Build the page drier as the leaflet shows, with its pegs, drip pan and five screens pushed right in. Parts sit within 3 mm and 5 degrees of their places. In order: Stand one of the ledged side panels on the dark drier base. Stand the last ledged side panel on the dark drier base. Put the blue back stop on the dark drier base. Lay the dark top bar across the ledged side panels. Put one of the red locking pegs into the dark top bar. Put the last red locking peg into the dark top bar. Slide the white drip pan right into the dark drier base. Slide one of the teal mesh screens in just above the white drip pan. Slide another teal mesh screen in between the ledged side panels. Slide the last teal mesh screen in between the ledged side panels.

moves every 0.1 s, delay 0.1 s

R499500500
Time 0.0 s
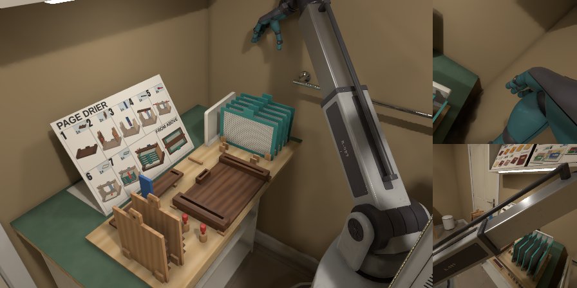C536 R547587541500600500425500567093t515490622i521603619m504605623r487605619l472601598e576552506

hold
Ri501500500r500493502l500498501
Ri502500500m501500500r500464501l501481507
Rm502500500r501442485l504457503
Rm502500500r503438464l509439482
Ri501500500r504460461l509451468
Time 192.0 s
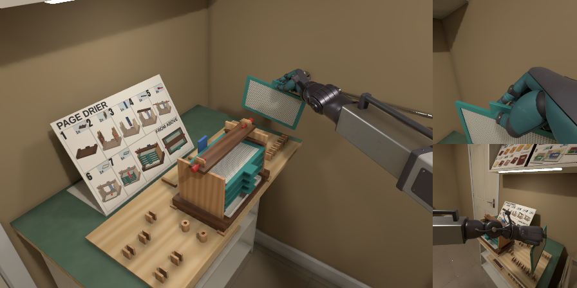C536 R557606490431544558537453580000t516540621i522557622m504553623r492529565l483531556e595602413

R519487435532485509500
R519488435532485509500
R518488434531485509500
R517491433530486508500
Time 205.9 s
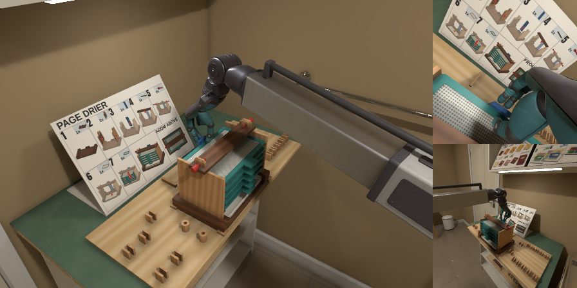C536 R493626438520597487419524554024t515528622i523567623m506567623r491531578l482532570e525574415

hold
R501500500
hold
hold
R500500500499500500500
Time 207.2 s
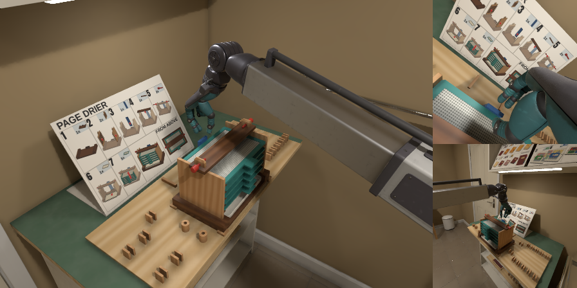C536 R493615438520597486419524554029t514525622i523569623m506570623r491531578l482532570e525564415

R535472486t501496500i500505500m500505500
R547480480i500503500m500503500
R553486476t500495500i500505500m500505500
R554488475t500498500i500502500m500501500
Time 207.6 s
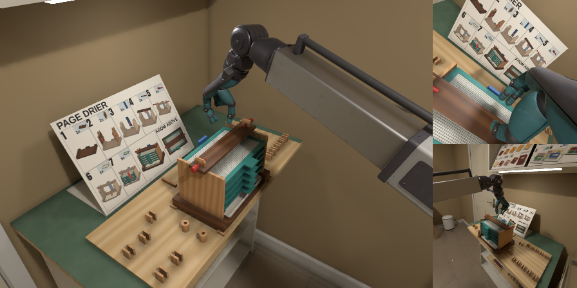C536 R508606432519597487419523554036t515522622i523573623m506574623r491531578l482532570e536558410

R555490475t500495500i500504500m500504500
R551490477t500498500i500502500m500502500
R543492481t500495500i500505500m500505500
R531494486t500493500i500507500m500507500
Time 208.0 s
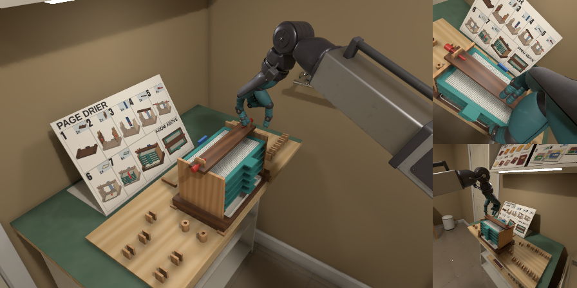C536 R532601421519597487419523554045t515518622i523578623m506578623r491531578l482532570e561554396

R516497493t500492500i500507500m500507500
Rm500505500
hold
hold
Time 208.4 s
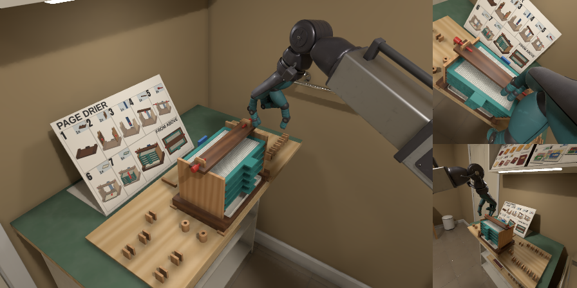C536 R536600419520597487419524554059t515510622i523584623m506584623r491531578l482532570e565553394

hold
hold
hold
hold
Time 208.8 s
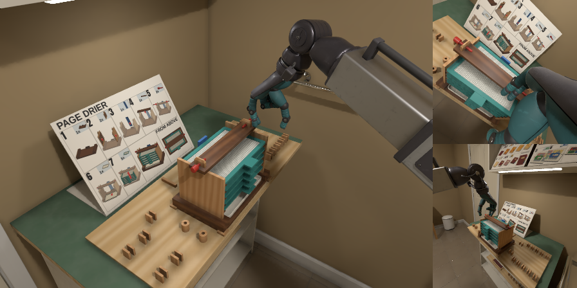C536 R536600419520597486419524554059t515510622i523584623m506585623r491531578l482532570e564553395

hold
hold
hold
hold
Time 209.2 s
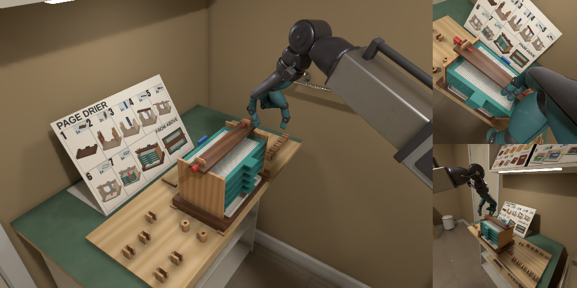C536 R536600419520597486419524554059t515510622i523584623m506585623r491531578l482532570e564553395

done
